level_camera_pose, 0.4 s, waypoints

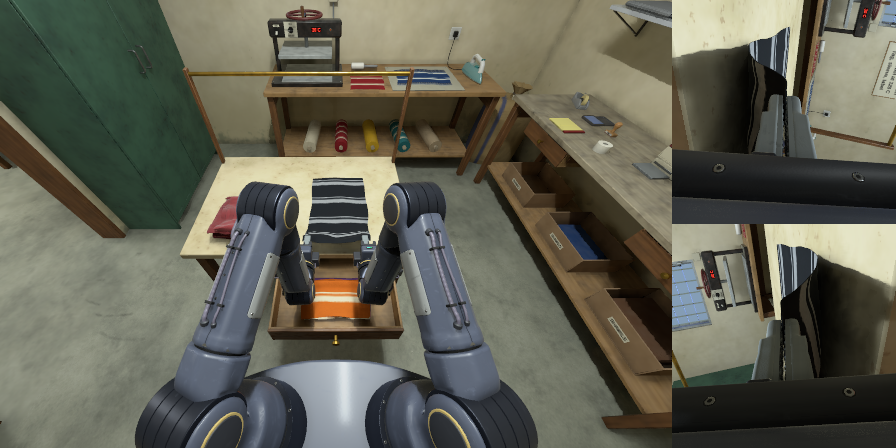R 100 702 516, 0 25 97, 0 97 -25, 2. L -98 703 515, 0 25 97, 0 -97 25, 2. Base. Head 0 50. Camera 1600, 0 77 64, 100 0 0
R525676379500525597500597475002 L475676379500525597500403525002 B500500500 E500500

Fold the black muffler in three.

R525661381500529596500596471000 L475661381500528596500404528000 B501500500
